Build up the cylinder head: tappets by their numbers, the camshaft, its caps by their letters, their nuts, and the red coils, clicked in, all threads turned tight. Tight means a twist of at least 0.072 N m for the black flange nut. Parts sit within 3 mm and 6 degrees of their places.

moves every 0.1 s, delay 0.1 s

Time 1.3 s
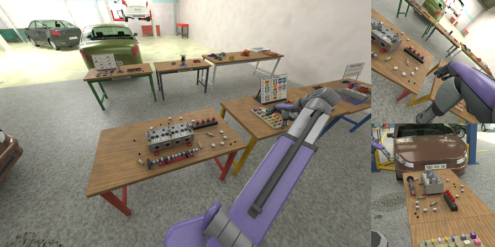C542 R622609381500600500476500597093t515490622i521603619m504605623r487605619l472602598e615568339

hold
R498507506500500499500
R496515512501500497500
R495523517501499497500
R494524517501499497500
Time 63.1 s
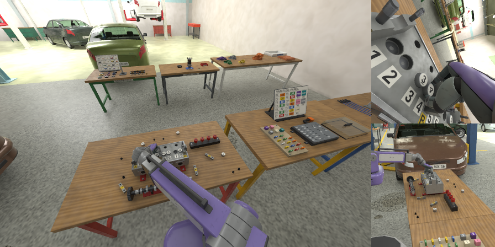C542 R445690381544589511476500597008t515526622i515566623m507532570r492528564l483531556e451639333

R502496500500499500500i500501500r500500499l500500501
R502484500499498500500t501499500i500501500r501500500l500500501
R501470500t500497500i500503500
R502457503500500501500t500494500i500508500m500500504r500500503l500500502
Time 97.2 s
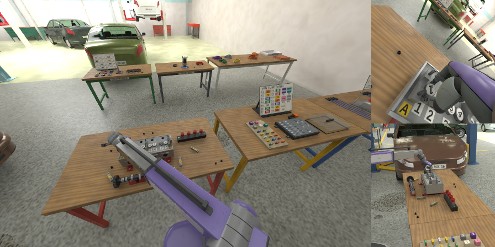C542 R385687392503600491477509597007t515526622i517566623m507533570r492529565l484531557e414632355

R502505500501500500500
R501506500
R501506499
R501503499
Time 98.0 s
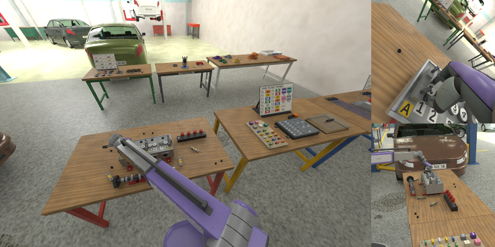C542 R385691392503600492477508597008t517526622i515565623m507533570r492528565l484531556e414635355

Rt504531487i506468488
Rt502523492i504476493
R501499499500501500500t500508498i501492499r500500499
R501499499500502500500t499500500i500501500r500500501
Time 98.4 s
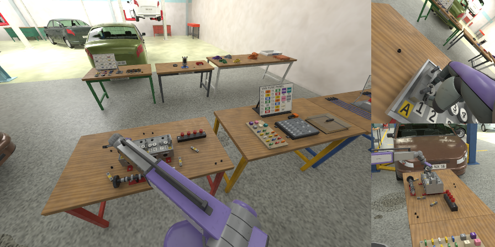C542 R385691392503600492477508597009t518525622i515565623m507533570r492528565l484531556e414635355

R501498499500501500500t499500500r499500500
R501498500500499500500t500500499i500501500r500500499
Rt500500499r500500499
Rt501498499i500502500
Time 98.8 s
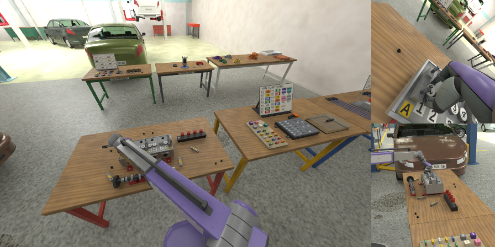C542 R385690392503600492477508597011t517523622i515567623m507533570r492528565l484531557e414635355

R501498499t500495500i500507500m500500504r500500503l500500502
R501495499t499492500i500512500m500501505r499501506l499500508
R501484499t498495500i500509500m500502511l499500507
R502470500t498498500i500504500m500501506l499501509
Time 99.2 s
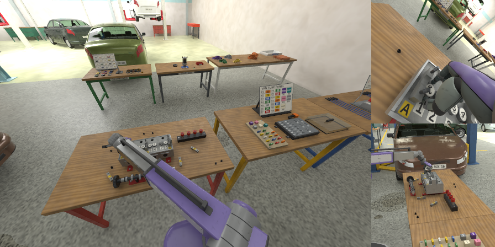C542 R385688392503600492477508597023t517517622i515577623m507533576r492529571l483531562e414633355

R507460502500503499500m500501504r500501503l500501506
R515457504501507497500m500501503r500501503l500501506
R529464509502515493500r500501503
R541474514503522490500m499501503r500501503
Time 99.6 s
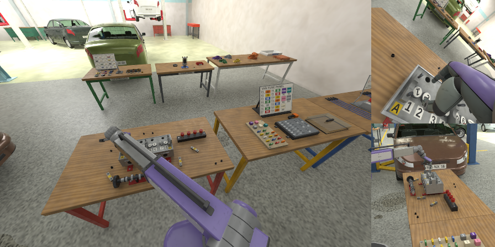C542 R389674394505600493483508598024t515517622i515578623m507534581r492530575l482531568e415623355

R549485518502527488500m499501503l500501502
R554493519501529487500m499501503l500501502
R555499520500530486500m500501503
R555502520499530486500m500501503
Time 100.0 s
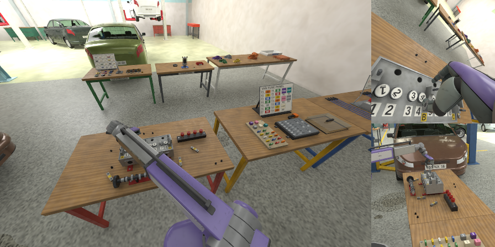C542 R411669401519598490526505596024t515517622i515578623m506536585r492531578l482532570e417618362

R555505521497530486500
R555508521495529487500
R554513521494528488500
R550517519494526489500
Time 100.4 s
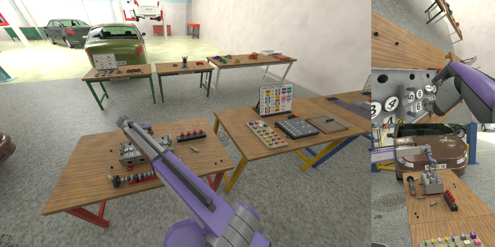C542 R431671408528593477559503581025t515517622i515578623m506536587r492531578l482532570e420621375

R538522514495520491500
R525524509497513494500
R512516504498506497500
hold
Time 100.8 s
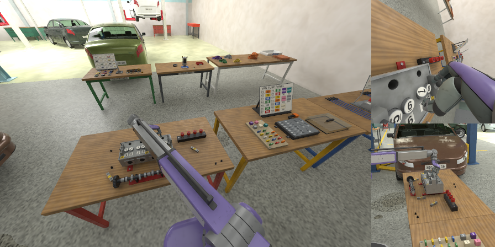C542 R444680413530588464577500564025t515517622i515578623m506536587r492531578l482532570e426630390

hold
hold
hold
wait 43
R505504494501497500500t500502500i500503499
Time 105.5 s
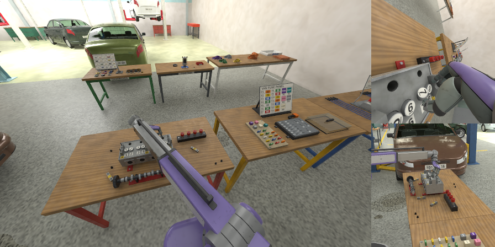C542 R444680413530588463577500564025t515517622i515578623m506536587r492531578l482532570e426632391

R508509490501494501500t500503500i500501499
R509513489501494501500i500499500
R507515492500495500500t500499500
R504516496t500507499i500490500m500499499r500500499l501500499
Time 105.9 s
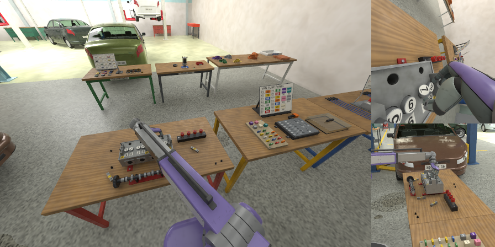C542 R447686410532588466572500569023t516519622i515578623m506536587r492531578l482532570e429636385

R502514499t499500500i500499500m500500501r499500500l500500501
R501508500t500501500i500496500m500500501
R501503499i500502500m500500501
hold
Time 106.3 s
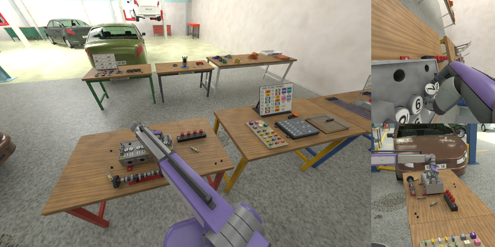C542 R447690409533588466572500570019t515521622i515574623m506536587r491531578l481532571e429640385

hold
hold
R501498500501501500500t500503500i500496500
Rt500506500i500492500
Rt500510500i500495500
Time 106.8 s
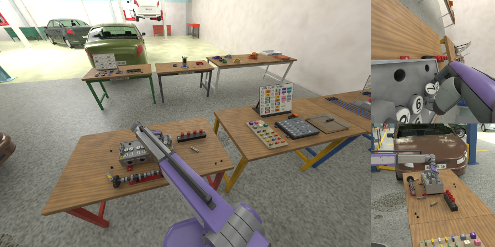C542 R447690409533588467572500569019t515521622i516574623m506536587r491531578l481532571e429640385

R501499499500499501500t500504500i500494499
Rt500499500i500498500
Rt501510497i502485498m500500498r500500498l501500498
Rt502523492i504474493m500498496r501499496l502499496
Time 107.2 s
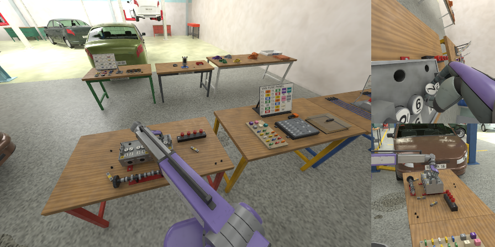C542 R447690409532589467572500570011t515526622i515569623m506536587r491531578l481532571e429640385

Rt503531487i505465488m500498496
Rm500498496r500499496l502500496
Rt504532486i505466487m500498496r500499496l502500496
Rm501498496r500499496l502500496
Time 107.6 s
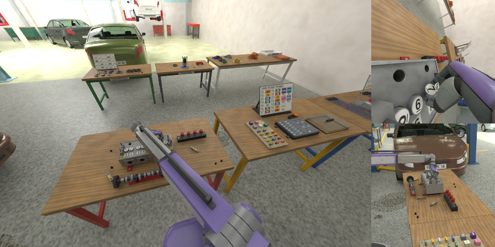C542 R447690409532589467572500570007t514528621i517566623m506534583r492530575l483531567e429640385

R501498499m501499496r500499496l501499496
R502495499t505531486m500499496r500499496l501499496
R502493498500499501500m500499496r500499496l500500496
R502491498502498503500m500499496r500499496
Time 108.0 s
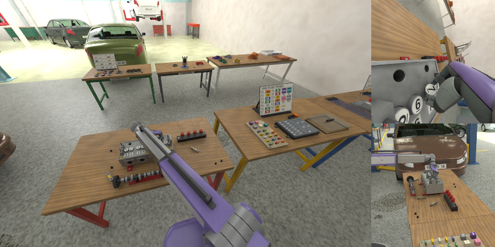C542 R447689409532589467572500570007t515527622i515566623m507532578r492529570l484530560e430639384

R502491498504496506500m500499496r500499496
R503490498507494510500i506467488m500500496r500500496l500500498
R504491497509492513500
R505493496509492514500
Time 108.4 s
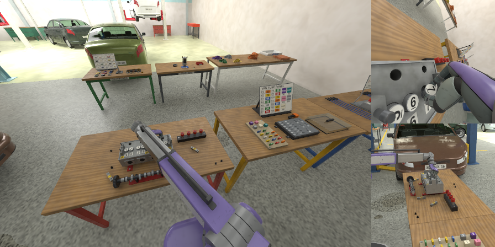C542 R447686409525594475567502574006t515527622i515566623m507532573r492528566l483531557e436633378

R505495496509492514500m500501497r500501497
R504496497510491514500
R504496497510491514500
R505497496510491514500
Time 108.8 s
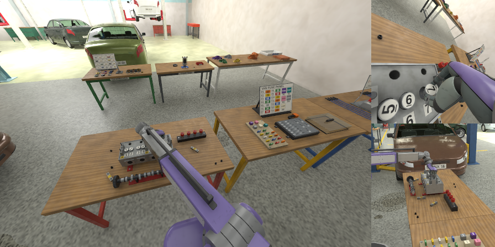C542 R448685409511599488558504581007t515527622i515566623m507533571r492529564l483531556e445631370

R505498496510492514500
R505499497510492514500
R505499497509492514500
R505499497509492513500
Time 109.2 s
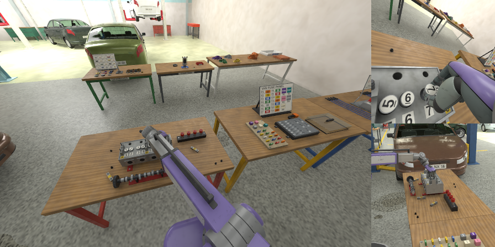C542 R448684408493600502547502588007t515527622i515566623m507533570r492529564l483531556e458631361

R504499497508493512500
R503499498506494509500
R502499499504496506500
hold
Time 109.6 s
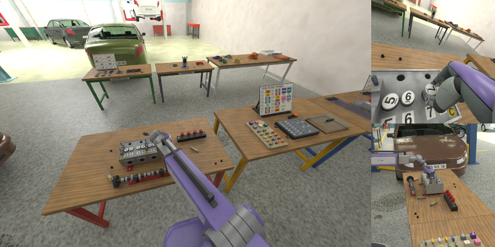C542 R449684408476596511537499593007t515527622i515566623m507533570r492529564l483531556e469634354

R502499499
R502499499500500501500
hold
R501499500
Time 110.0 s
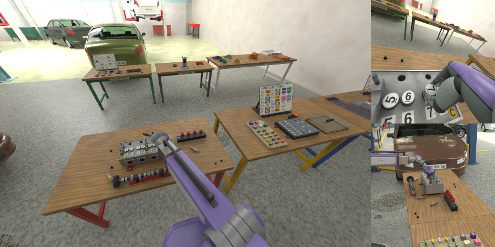C542 R449684407473596512537499593007t515527622i515566623m507533570r492529564l483531556e470634354

hold
hold
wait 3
R501501500500494499500
R501502501499488499500
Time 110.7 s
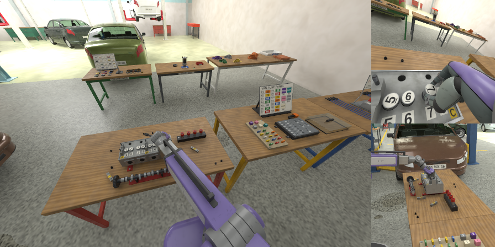C542 R449685408473596511534499594007t515527622i515566623m507533570r492529564l483531556e470634354

R502502501499486499500
R501502500499488499500
R501502500500492499500
R501502500500495500500
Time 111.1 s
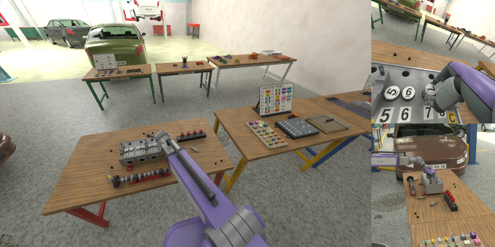C542 R449686408474596505519500598007t515527622i515566623m507533570r492529564l483531556e474635356

R501505500
R501507499
R501509499
R502508499
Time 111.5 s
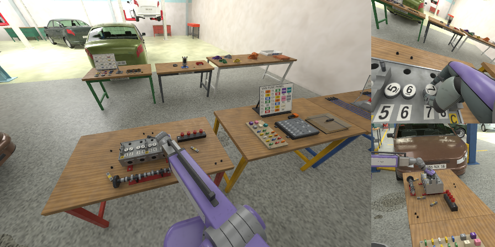C542 R449689408474596505517500599007t515527622i515566623m507533570r492529564l483531556e474637356

R501506500
R501501500
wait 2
R501499500499501500500t502517495i503482496r500500499
R501499500499502500500t500501500i500501500r500500501
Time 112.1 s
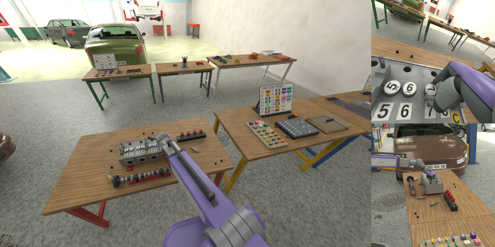C542 R449691408474596505517500599007t515527622i515566623m507533570r492529564l483531556e474639356

R501499500500501500500t500499500r499500500
R501499499501499500500r500500499
Rt500500499i499500500r500500499
R501498500500499500500t500499500i500501500
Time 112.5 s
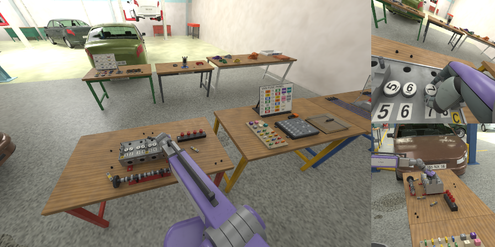C542 R449691408474596505517500599010t515525622i515569623m507533570r492529564l483531556e474638356

R501498500t500495500i500504500m500500501r500500501l500500501
R501496500t500491500i500508500m500502505r500500505l500500505
R501486499t500493500i500506500m500501510r499501510l500499507
R501475499t500497500m499502512l500501507
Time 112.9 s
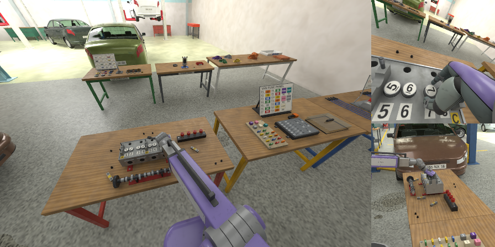C542 R449690408474596504517500599019t515520622i515574623m507534573r492529567l483530559e474638356

R499469496500499500500m499501507r499501506l500501505
R496471494500499499500t500501500m499502504r500502505l500502507
R492482488500497498500t500501500m500501503l500502506
R489493484500497498500m500501503r500501502
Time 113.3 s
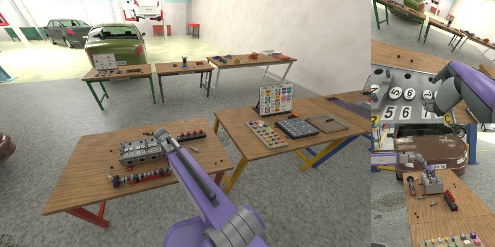C542 R447678405475597504515500599022t515518622i515576623m506535583r492531577l483532568e473628354

R492499488
R497499494500499500500m500501502l500500502
R501499499m500501502
hold
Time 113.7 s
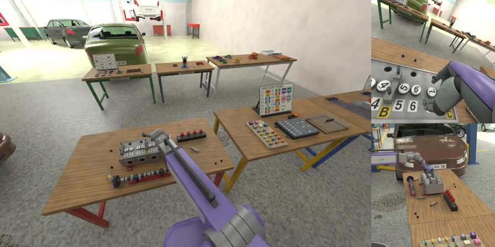C542 R445678402476597503513500599022t515519622i515576623m506536586r492531578l482532570e471628352

Rm500500501
Rt500499500i500501500m500500501
Rt500494501i501508499m499505507
Rt500483502i502518499m498525529
Rt500476501i505523497m499547536
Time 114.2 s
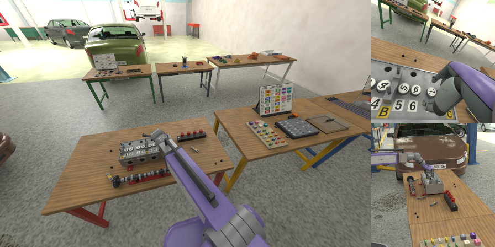C542 R445678402476597503513500599035t515513623i516584623m505542597r492531578l482532570e471628352

Rt500477499i505520496m499555527
Ri506511497m502542510
Rm502527500
hold
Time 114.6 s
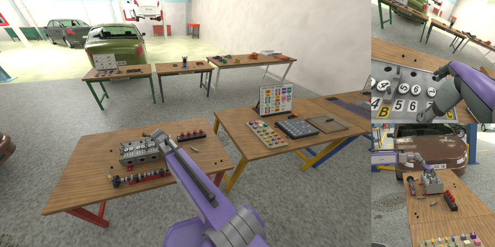C542 R445678402476597503513500599093t515490622i523603619m506598624r492531578l482532570e471628352

Ri501501500
R499496495500499499500t500504500i501498501m500495500
R494490487499497498500t500507500i500494502m500490500
R488489474499495497500t500510500i500491503m500488500
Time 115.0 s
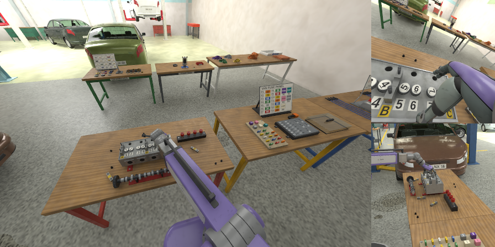C542 R444677400477597503511500599092t515493622i524601620m506599623r492531578l482532570e470627350

R481496462500493495500t500511500i500491502m500495500
R477505454500491494500t500504500i500493502m500496500
R475510451500490493500t500504500i500498501
R475513451499490494500t500499500i500498501m500499500
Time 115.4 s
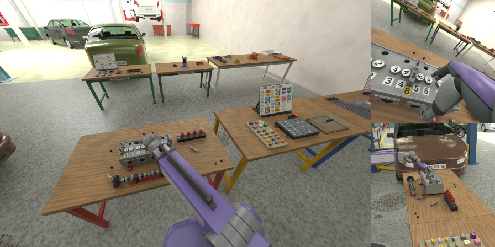C542 R436677386484599501502499600076t515502622i524592622m506593623r492531578l482532570e466626341

R475515452500490494500t500506500i500495501m500498500r500500498l500500499
R475518453500490494500t500500499i500499500m500499500r500500499l500500501
R476521454500490494500t500504500i500498500m500497500l500500501
R478525456500491494500t500499500i500502500m500501500
